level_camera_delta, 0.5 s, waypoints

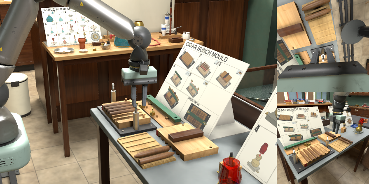R 3 471 1147, 0 100 0, -97 0 -24, 22. Camera 612, 0 35 94, 100 0 0

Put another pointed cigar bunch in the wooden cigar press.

R525501424500598500500
